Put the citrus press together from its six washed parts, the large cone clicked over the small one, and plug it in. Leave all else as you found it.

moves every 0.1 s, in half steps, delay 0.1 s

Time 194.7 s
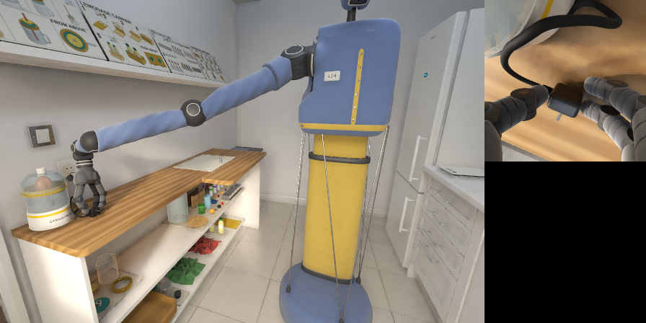C515 R337612470514596477511521597038t500470677i515530678m485529678e447510506

Rt500499500i500496500
Rt500499500i500496501
Ri500496501
Ri500496500
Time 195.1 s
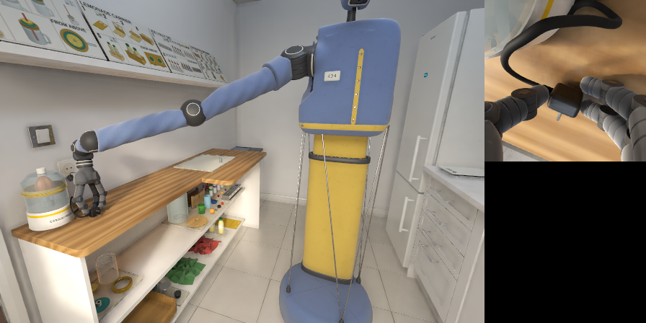C515 R337612470514596477511521597036t500469677i515526678m485530678e447510506

R509494504i500494500
Ri500494500
Ri500495500
Ri500494500
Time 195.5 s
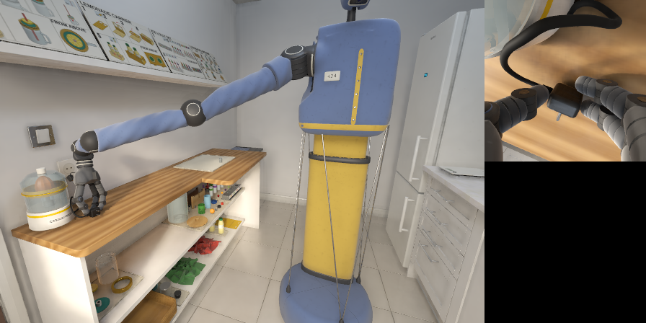C515 R337612470514596477511521597033t500469677i515519678m485530678e447510506

Ri500494500
Ri500494500
Ri500494500
Ri500494500
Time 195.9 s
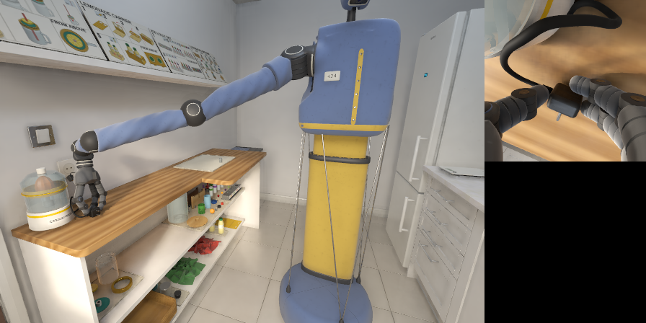C515 R337612470514596477511521597030t500469677i515513678m485530678e447510506

Ri500494500
Rt500507498i500496498m500495499
Rt500520493i500488493m500485495
Rt500531488i500481489m500476492
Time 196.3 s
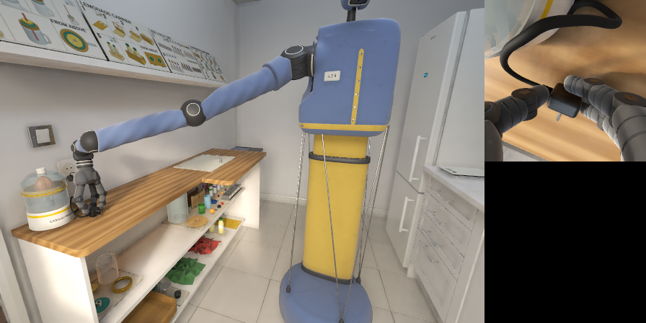C515 R337612470514596477511521597022t500472676i515505676m485529678e447510506

Rt500532486i500480489m500472490
Ri500487493
Rt500528487i500494498m500469490
R513482506m500468489
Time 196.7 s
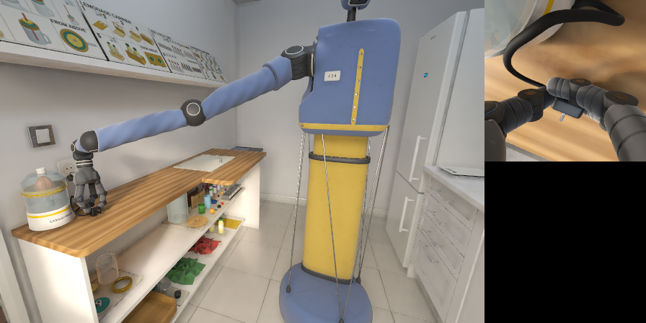C515 R337612470514596477511521597010t500478675i515489668m485532678e447510506

R518464508
R520454509t500527487i500496498m500466489
R517450510
R513458515504492506500
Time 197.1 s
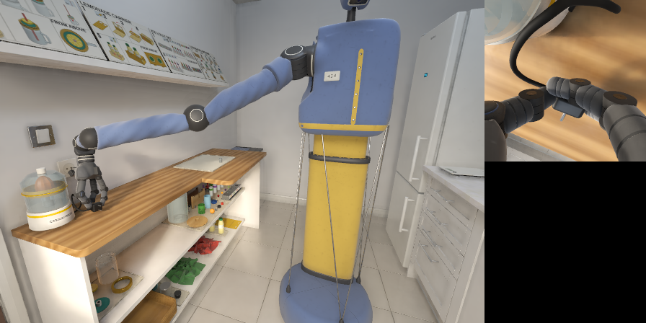C515 R339605471513596477511522597010t500479675i515489669m485534679e452517504

R507468514507484514500
R506474516510476522500
R505470518512470527500
R506468520515466531500
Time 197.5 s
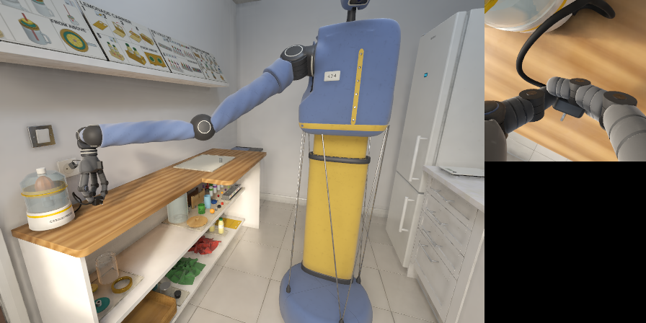C515 R339600474502599484492516598010t500479674i515489669m485534679e459531506

R503468521515466531500
R503468523512468532500
R503468523512468532500
R503470521512468532500
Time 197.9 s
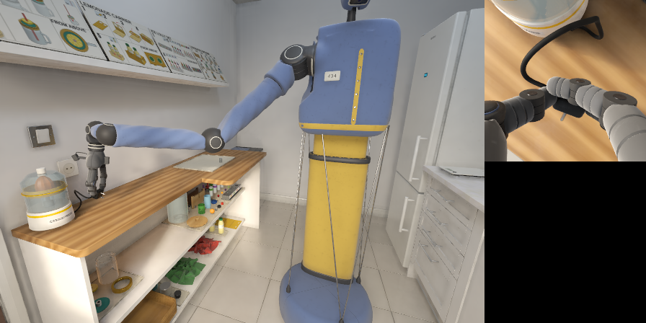C515 R339594478482598492466501594009t500480674i515489669m485534680e469546513

R500470520512468532500
R500470520514466533500
R501472518514466533500
R500474520514468533500
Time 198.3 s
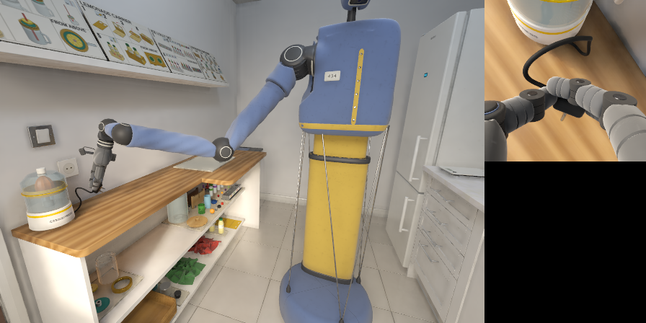C515 R338589482462592494446483582009t500480674i515489669m485534680e479557517

R499474517511468534500
R497476516511468534500
R497478516513468534500
R497480516513468534500
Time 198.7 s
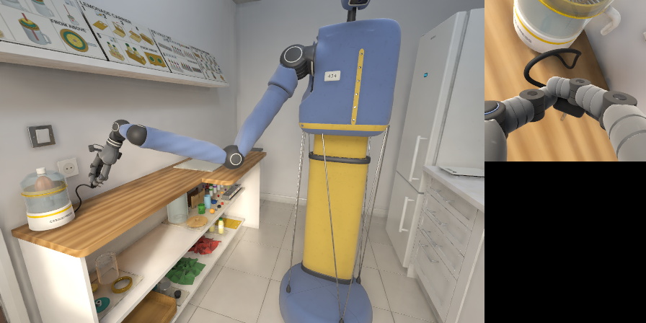C515 R336584485444582490434463566009t500480674i515489669m485534680e492566515

R496480514513468534500
R494480513513468534500e555522470
R494482513513466534500e548518471
R492484512511466534500e539512472
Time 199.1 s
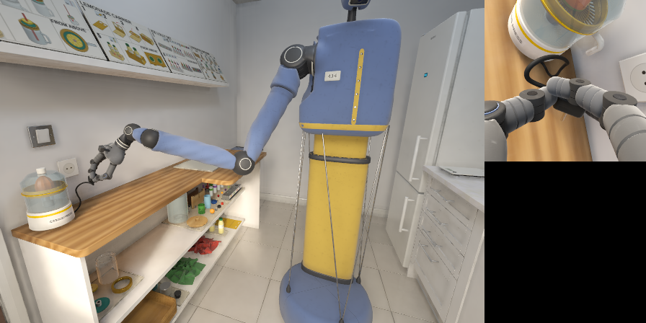C515 R333581487430569482432442544009t500480674i515489669m485534680e504572510

R492486514511468534500
R490486513511468534500
R490490513511466534500
R488488512511466534500
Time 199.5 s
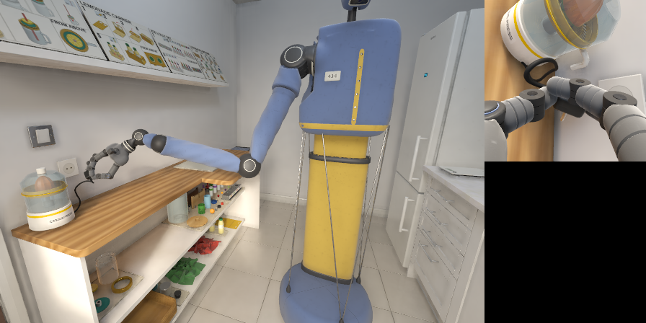C515 R330578489421554469439424522009t500480674i515489669m485534680e508573508

R487490514511466534500
R485490513511466534500
R485492513509466533500
R485492513509464533500
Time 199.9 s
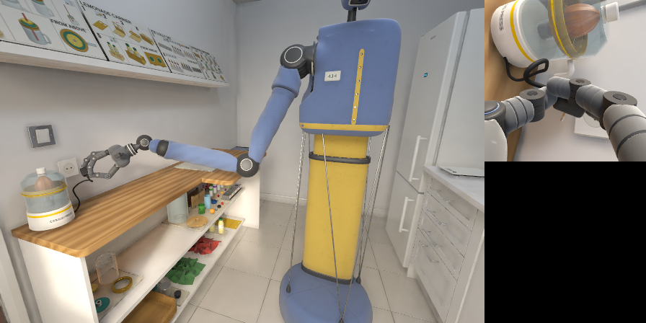C515 R327577491420538454456410502009t500480674i515489669m485534680e505574515

R483492512512464532500
R483492514512464532500
R483492514510464531500
R481494513512464532500
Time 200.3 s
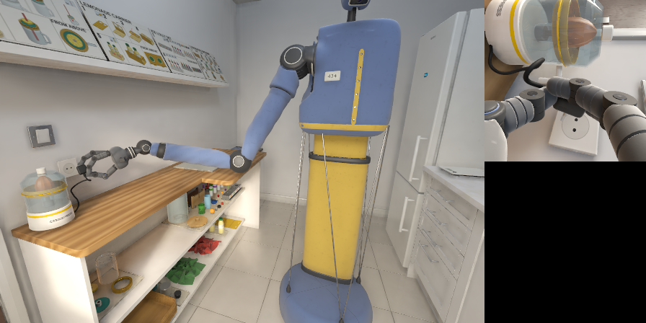C515 R323576493426525438479403486009t500480674i515489669m485534680e495572531

R480494511512464532500
R479494512512466532500e414444584
R479494512511468529500
R484494510509472524500
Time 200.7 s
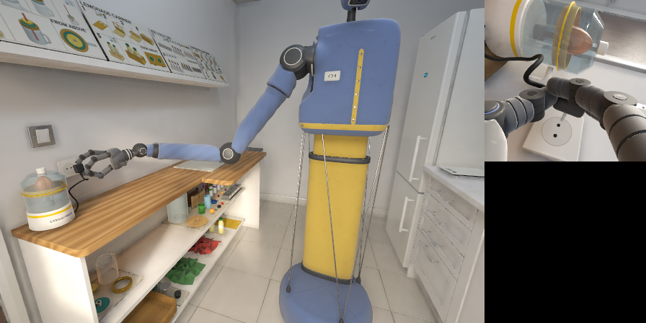C515 R319576495438516423506403475009t500480674i515489669m485534680e481563548

R490494508507478519500
R495494506504488511500
hold
R503494499502498501500
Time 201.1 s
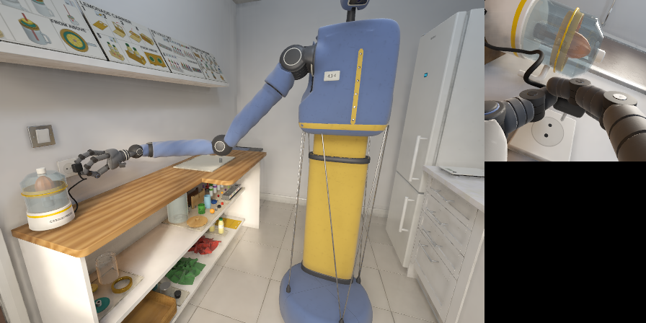C515 R317576496445513418517405474009t500480674i515489669m485534680e473557555

hold
hold
hold
hold
R504494502
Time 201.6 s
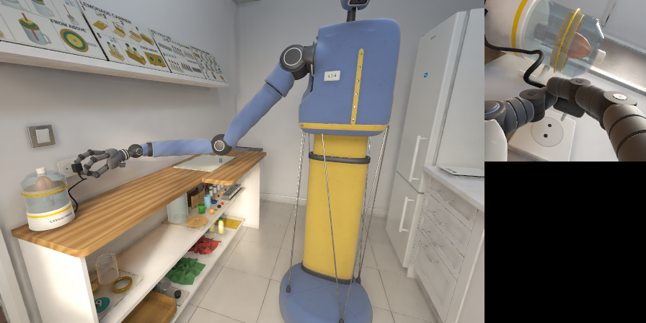C515 R317576496445513418517405473009t500480674i515489669m485534680e473556556

hold
hold
hold
hold
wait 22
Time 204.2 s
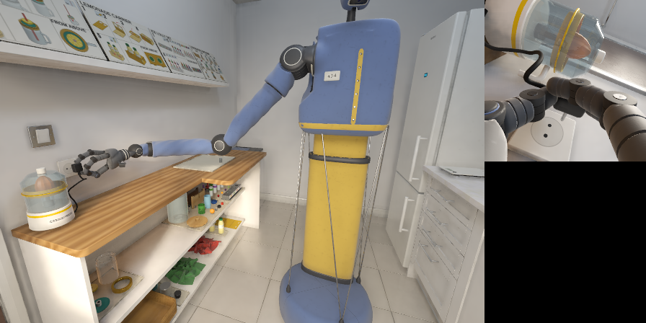C515 R317576496445513418517405473009t500480674i515489669m485534680e473556556

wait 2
R495502506497498503500
R485508513493498506500
R479510517492498507500
R480508515493498506500
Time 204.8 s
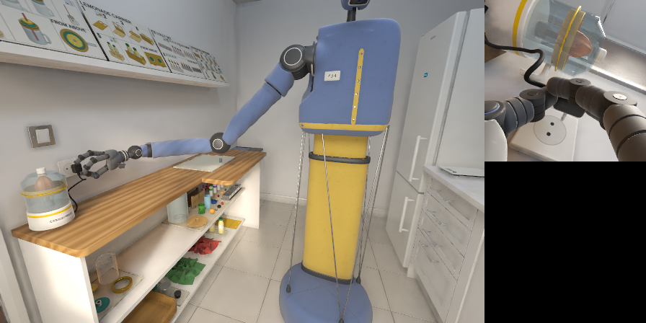C515 R315578497446510417520405476009t500480674i515489669m485534680e468551558

R481502513497498503500
R487498509
R495494506
hold
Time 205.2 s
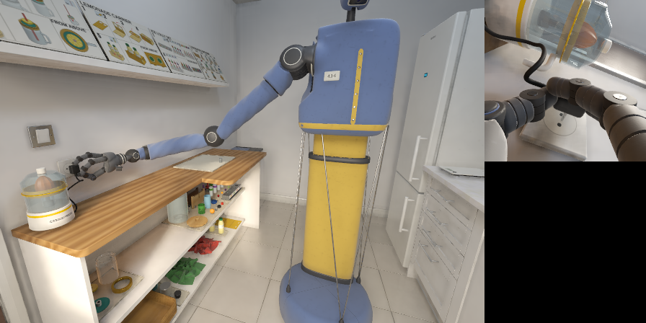C515 R310580500446507416522405479009t500480674i515489669m485535680e462544561

hold
hold
hold
hold
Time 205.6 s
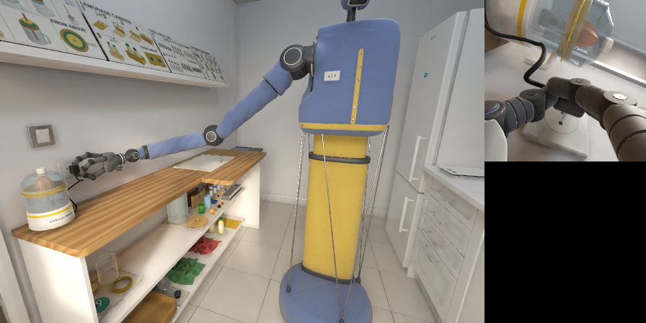C515 R310580500446507416522405478009t500480674i515489669m485535680e461544561

R503492497
R504492495
hold
hold
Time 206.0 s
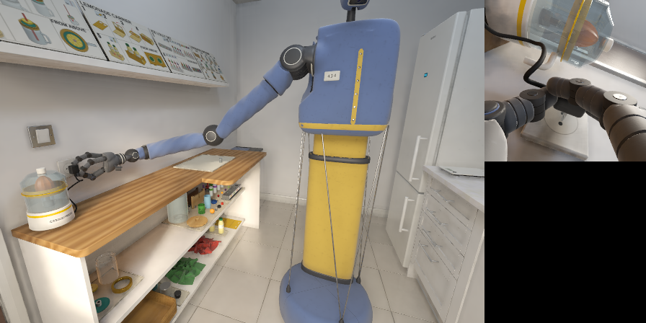C515 R310579499446507416522405478009t500480674i515489669m485535680e461544561

hold
R504494500
R504494502
R502494505501500503500
R499494506
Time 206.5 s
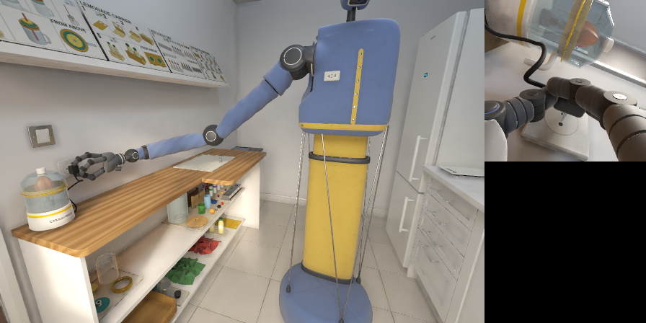C515 R310580500446507416522405478009t500480674i515489669m485535680e461543562

R496492505
R494492504
R494492504
R497494503
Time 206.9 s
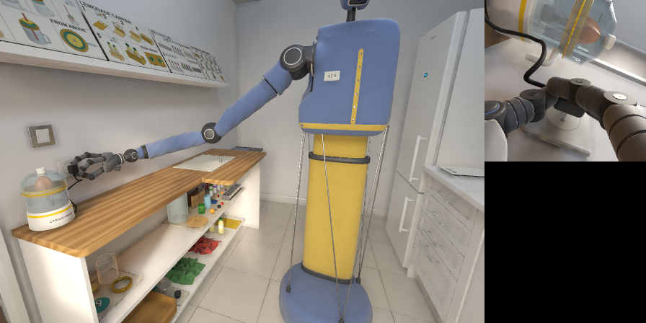C515 R307580501446507416523405478009t500480674i515489669m485535680e457539563

hold
R502492501
hold
hold
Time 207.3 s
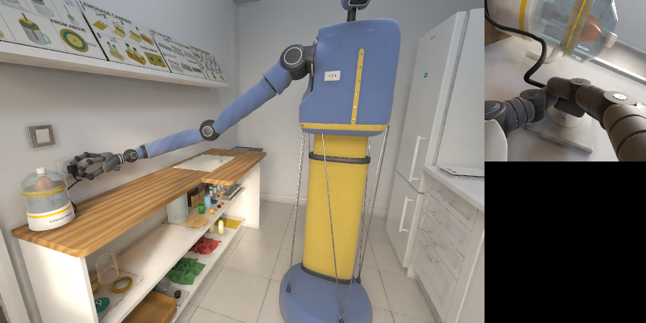C515 R307580501446507416523405478009t500481674i515489669m485535680e456537564

R499492497500504500500
R496492498500510500500
R494492499
R493492501
R489492504
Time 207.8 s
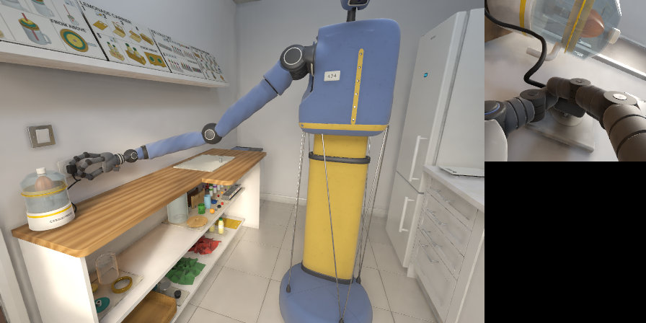C515 R306580501443507418522405477009t500481674i515489669m485535680e458540562

R488492503
R483492503
R482490505
hold
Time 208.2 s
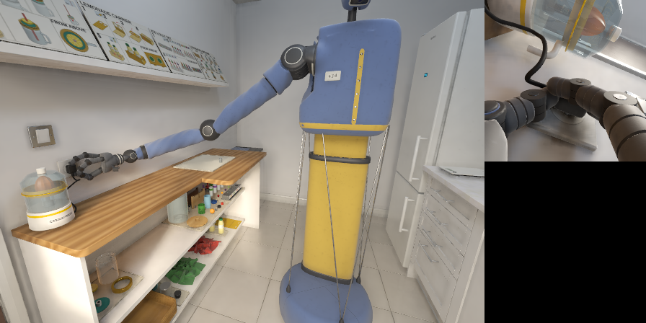C515 R304580502443506418523405477008t500482673i515490669m485536680e454533564

hold
R491488500
hold
hold
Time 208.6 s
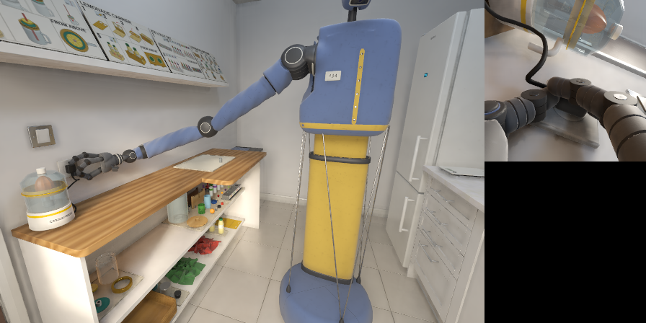C515 R304580502444506417523405478008t500482673i515490669m485536680e453532564

R492490494500508500500
R495492498500512500500e527542470
R491492500503510499500
R487494501
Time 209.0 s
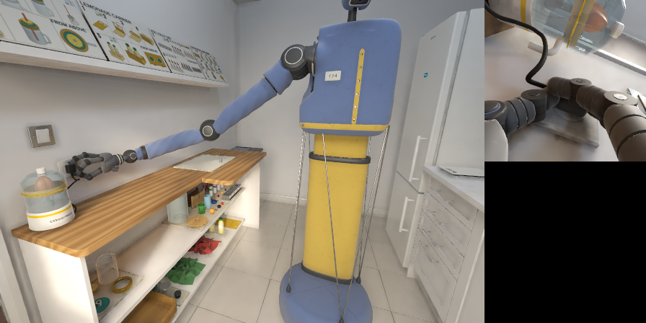C515 R304580502441506420521405477008t500482673i515490669m485537680e458540560

R486494502500504500500
hold
hold
R491492500t500522489m500462488
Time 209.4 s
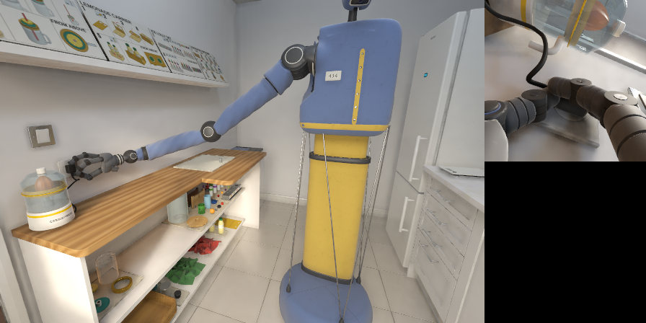C515 R304580502441506420522405477008t500483673i515490669m485537680e457539560

R496492498t500510495i500509503m500472492
R501492498t500487502i500531508m500494497
R505494498t500470503i500548509m500509498
R518494499t500466504i500550507m500512499
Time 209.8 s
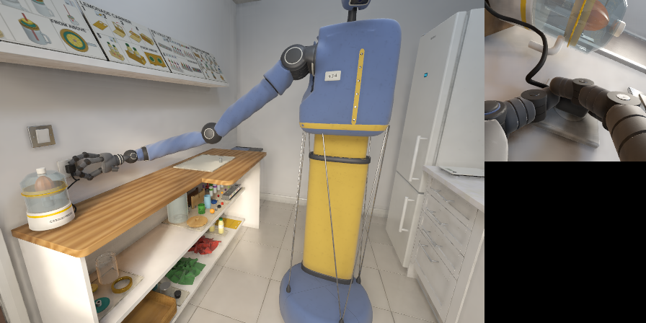C515 R304580502440506420521405477019t500480673i515506674m485537679e460543559

R534494502t500464503m500513499
R544490505t500485500i500517500m500507500
R550488505500502500500t500493500m500501500
R554484507499508502500t500502500
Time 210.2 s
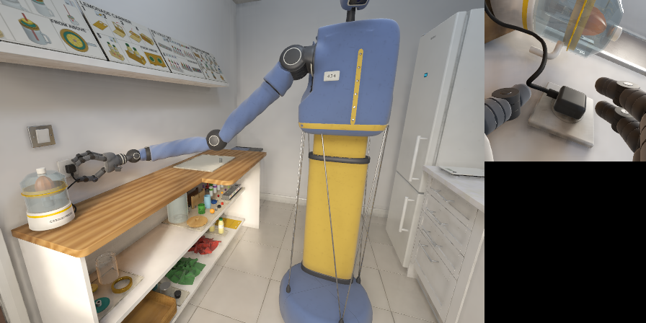C515 R310580502439507421520405476080t500446676i515547678m485549678e471555556

R562482508499512502500t500504500e576568458
R569478512499516502500t500505500
R576476512499516502500
R579476514497516501500
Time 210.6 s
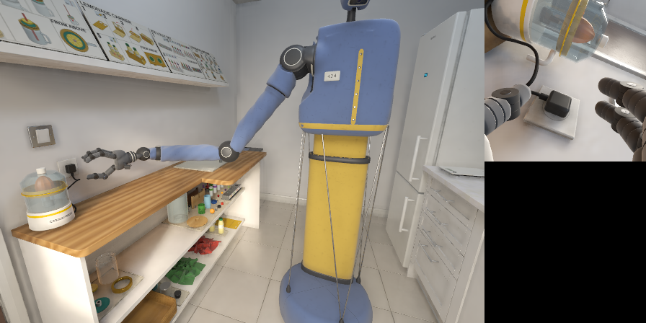C515 R323576504432508427518405473076t500449676i515548678m485548678e491571546

R574474516497516501500
R563478511499514502500
R547484508499510502500e547522469
R526492505
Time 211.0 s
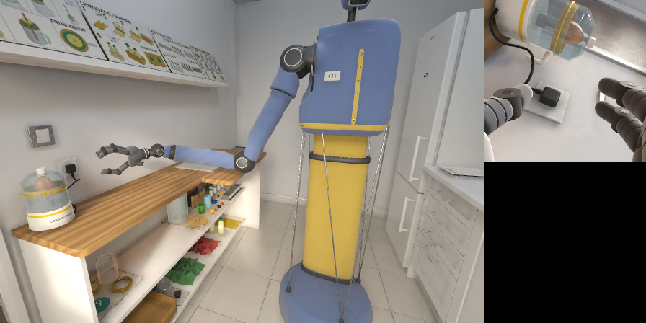C515 R337571507425508434515405471076t500450676i515548678m485548678e507579538

R510496502497502501500
hold
hold
hold
